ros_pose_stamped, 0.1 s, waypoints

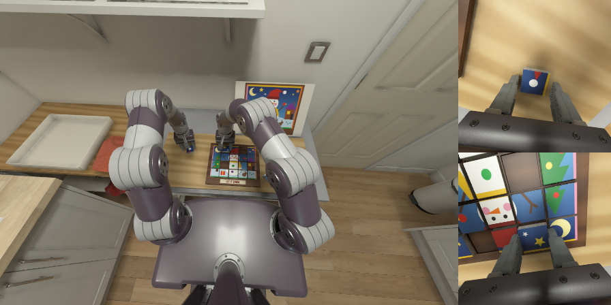R 470 46 56, -1 0 -100, 1 100 0, 44. L 468 257 45, 0 0 -100, -25 97 0, 53. Base. Camera 11 5 771, 51 3 -86, 5 -100 0
right_pose: {position: {x: 0.4700, y: 0.0463, z: 0.0562}, orientation: {x: -0.004, y: -1.000, z: 0.000, w: 0.004}}
right_gripper: {position: 0.0440}
left_pose: {position: {x: 0.4682, y: 0.2565, z: 0.0453}, orientation: {x: -0.127, y: 0.992, z: 0.000, w: 0.002}}
left_gripper: {position: 0.0530}
base: {forward: 0.0000, left: 0.0000, turn_left: 0.000}

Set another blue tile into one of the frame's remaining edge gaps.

right_pose: {position: {x: 0.4703, y: 0.0468, z: 0.0472}, orientation: {x: -0.005, y: -1.000, z: 0.000, w: 0.006}}
right_gripper: {position: 0.0361}
left_pose: {position: {x: 0.4681, y: 0.2568, z: 0.0327}, orientation: {x: -0.121, y: 0.993, z: 0.001, w: 0.004}}
base: {forward: 0.0003, left: -0.0003, turn_left: 0.000}
